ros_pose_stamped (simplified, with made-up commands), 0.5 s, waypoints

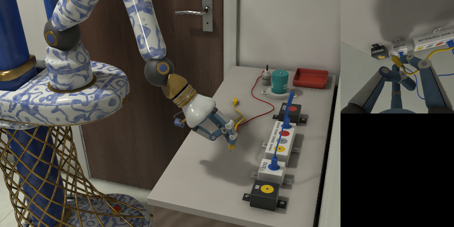R 624 -204 105, 71 -2 -71, 52 69 50, 20, tips 0 27 100, 16 6 146, -9 1 143. Base. Camera 796 -1103 712, -30 82 -49, 95 31 -6
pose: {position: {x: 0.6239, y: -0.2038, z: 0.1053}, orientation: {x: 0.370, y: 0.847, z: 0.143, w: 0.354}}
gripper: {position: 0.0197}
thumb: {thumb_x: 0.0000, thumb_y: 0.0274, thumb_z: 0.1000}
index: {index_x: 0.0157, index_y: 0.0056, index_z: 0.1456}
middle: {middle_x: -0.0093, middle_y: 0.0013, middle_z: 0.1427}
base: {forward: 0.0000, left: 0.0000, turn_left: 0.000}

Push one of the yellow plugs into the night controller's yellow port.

pose: {position: {x: 0.7160, y: -0.1272, z: 0.1068}, orientation: {x: 0.549, y: 0.699, z: 0.316, w: 0.331}}
gripper: {position: 0.0048}
thumb: {thumb_x: 0.0000, thumb_y: 0.0276, thumb_z: 0.1004}
index: {index_x: 0.0050, index_y: 0.0038, index_z: 0.1412}
middle: {middle_x: 0.0025, middle_y: 0.0011, middle_z: 0.1368}
